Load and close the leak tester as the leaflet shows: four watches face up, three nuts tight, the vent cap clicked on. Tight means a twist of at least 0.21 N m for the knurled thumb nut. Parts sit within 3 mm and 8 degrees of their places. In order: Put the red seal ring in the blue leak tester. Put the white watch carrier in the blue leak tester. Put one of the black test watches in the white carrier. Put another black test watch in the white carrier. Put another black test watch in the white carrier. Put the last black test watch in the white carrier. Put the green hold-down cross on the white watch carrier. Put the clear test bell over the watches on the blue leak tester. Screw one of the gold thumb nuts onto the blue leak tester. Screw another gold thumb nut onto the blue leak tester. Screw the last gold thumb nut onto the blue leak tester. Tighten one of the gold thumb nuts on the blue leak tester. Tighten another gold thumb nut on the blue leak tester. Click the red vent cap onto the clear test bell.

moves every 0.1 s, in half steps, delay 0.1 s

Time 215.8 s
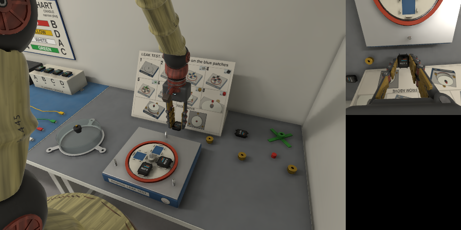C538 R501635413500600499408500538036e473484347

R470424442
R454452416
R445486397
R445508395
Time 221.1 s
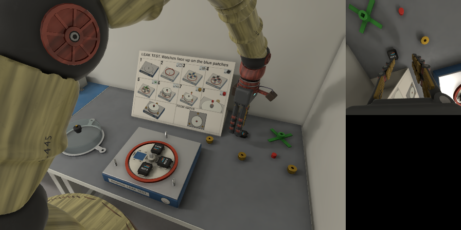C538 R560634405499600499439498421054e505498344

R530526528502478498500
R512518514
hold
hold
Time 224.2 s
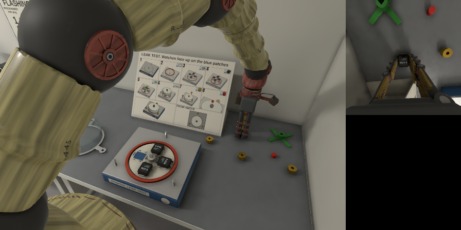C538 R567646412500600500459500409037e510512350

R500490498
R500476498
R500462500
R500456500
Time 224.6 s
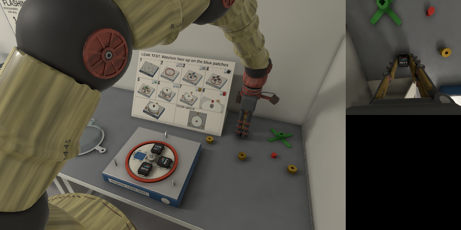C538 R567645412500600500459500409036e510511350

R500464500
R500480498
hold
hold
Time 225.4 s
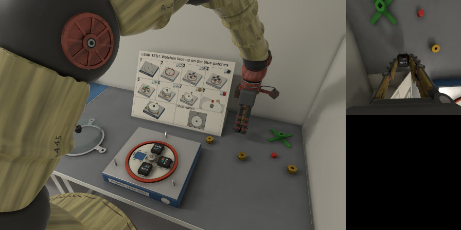C538 R562636408500600500459500409036e507503346

R409460442498498500500
R403462445
R396466448
R392470450
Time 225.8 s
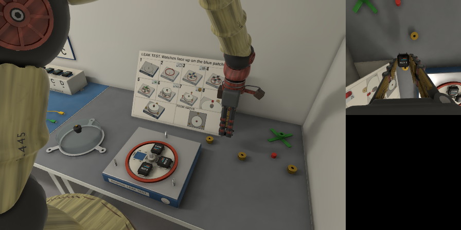C538 R544629396501600500460501408036e496488339

R387476459
R384480466
R386482467
R388484467500498502500
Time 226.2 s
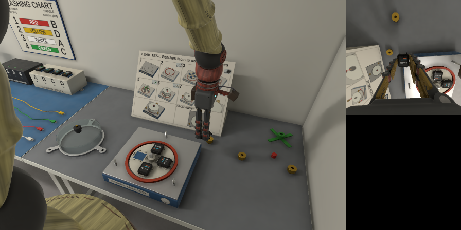C538 R524625389501600500460500408036e483477332

R388480467
R383480470
R383480472
R383484472498498502500
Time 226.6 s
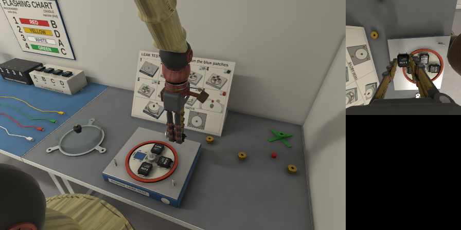C538 R501622383502600500461501408036e470469326

R387488473
R389494473
R402512475
R420530479
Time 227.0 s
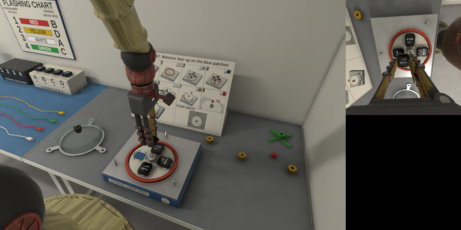C538 R478620378502600500461500408036e458465320

R454546486
R483548494
R500530498
R502510498
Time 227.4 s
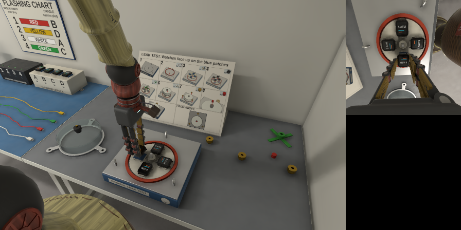C538 R467628375501600499461500408036e455468324

hold
hold
hold
R500506498
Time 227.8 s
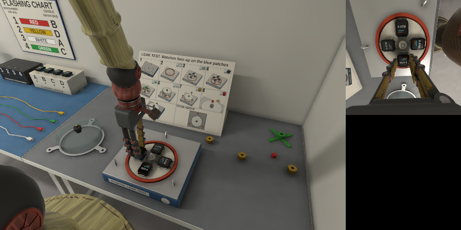C538 R467629375501600500461500408036e455469325

R502516498
R499520496
R499516496
R497508496
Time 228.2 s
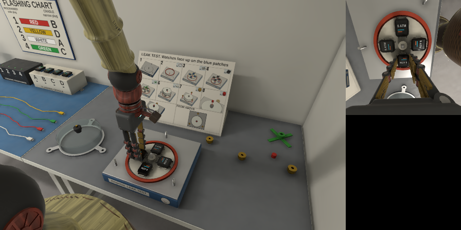C538 R467632375501600499461499408036e456470328

hold
hold
R501504496
R503502495
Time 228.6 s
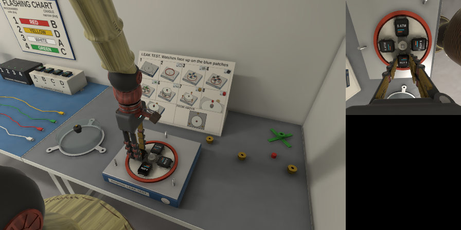C538 R467633375500600500461500408036e456470328

R503502494
R503502494
R503502495
R501500496
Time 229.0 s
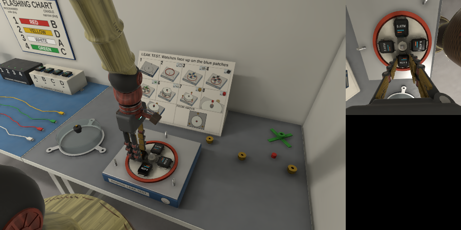C538 R467633375500600499461500408036e456471328

R501502496
hold
hold
R501502496500500500514
R501502496500500500511
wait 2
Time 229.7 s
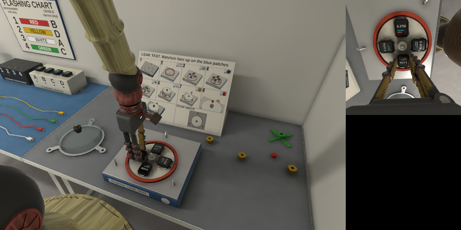C538 R467633375500600500461500408036e456471328

hold
hold
hold
hold
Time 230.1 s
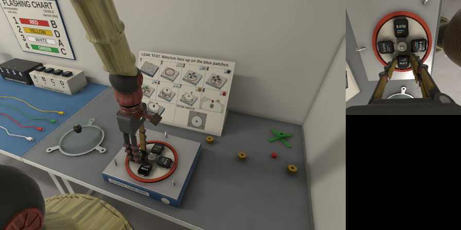C538 R468634374500600499461500408047e456471328

R500482498
R502458500500502500500
R521440507500506500493
R557440514500514500500
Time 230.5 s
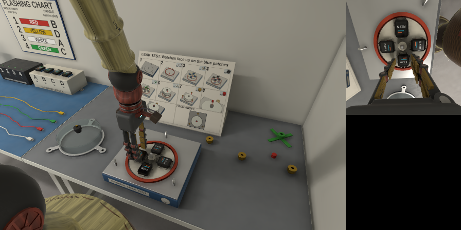C538 R468631375501600500461500408047e456469326

R590458524500520500500
R609482525500524500500
R611498527500524500500
R606500524500524498500
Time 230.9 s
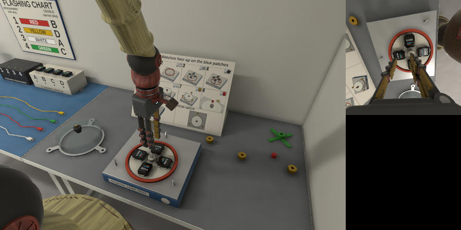C538 R483622379500600500450500413040e462467323

R606500524500524498500
R610500521500524498500
R614504522500524498500
R617510526499524496500
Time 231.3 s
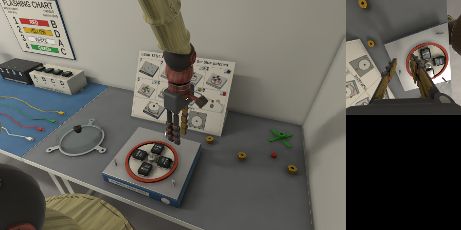C538 R504623384499600499436499423040e473471328

R615510530499524496500
R611510531502524498500
R607506531502524498500
R607506527502524498500
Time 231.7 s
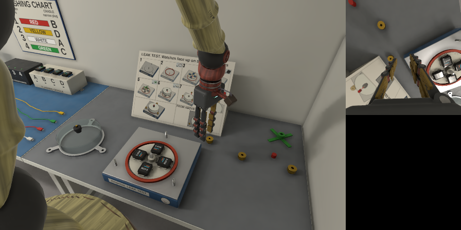C538 R528625390499600499424499435040e485478333

R609506527500524498500
R612510523500524498500
R616510520502524498500
R616510520502524498500
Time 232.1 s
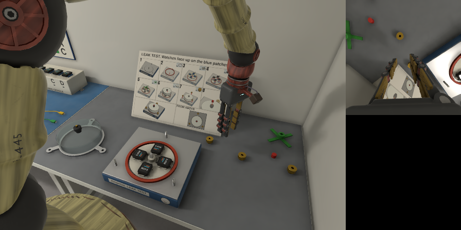C538 R547627395499600499415498447040e498488337

R614508522502524498500
R612510521500524498500
R612512521502524498500
R612514521502524498500
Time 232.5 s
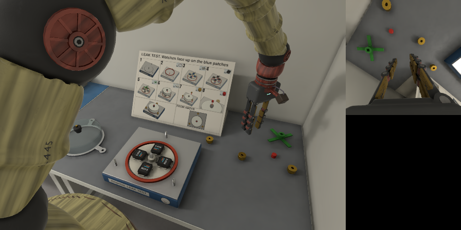C538 R573629400499600499407498463040e511500341

R608516521501522496500
R598516519499522496500
R579520515502518498500
R558522512502512498500
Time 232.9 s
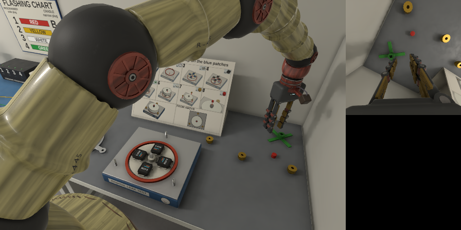C538 R595633405499600499402499479040e523518344

R533520507502506498500
hold
R500498500
hold
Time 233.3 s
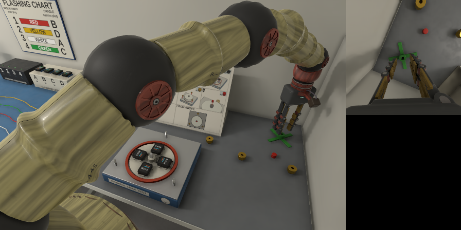C538 R604638406499600499401499485040e528529345

hold
R498512498
R499526496
R499534496
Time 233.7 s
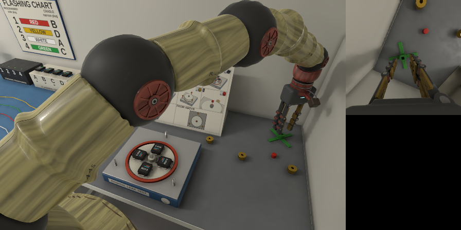C538 R604638406500600500401500485040e528529345

R498528498
R496520501
R496514499
R498506498
